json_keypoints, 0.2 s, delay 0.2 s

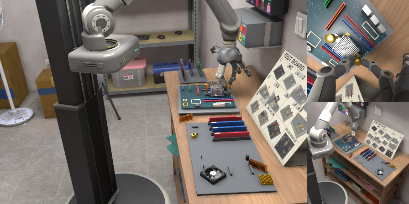R 526 302 92, 0 0 -100, 53 85 0, 17, tips 0 -22 176, 30 121 160, 0 19 178, -30 122 159. Base. Camera 713 -1104 717, -33 83 -46, 94 34 -7
{"arm": {"points": [526.6, 301.9, 212.2, 516.3, 286.0, 92.2, 535.9, 317.5, 92.1], "thumb": [0.0, -21.7, 175.7], "index": [30.3, 121.5, 159.7], "middle": [0.0, 18.6, 177.8], "ring": [-30.3, 121.9, 159.4]}, "base": [0.0, 0.0, 0.000]}

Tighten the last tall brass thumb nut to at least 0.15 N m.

{"arm": {"points": [526.8, 301.8, 212.6, 518.9, 294.5, 92.6, 533.3, 309.0, 92.5], "thumb": [0.0, 7.6, 161.4], "index": [30.3, 109.0, 168.6], "middle": [0.0, -22.8, 153.8], "ring": [-30.3, 109.9, 168.8]}}
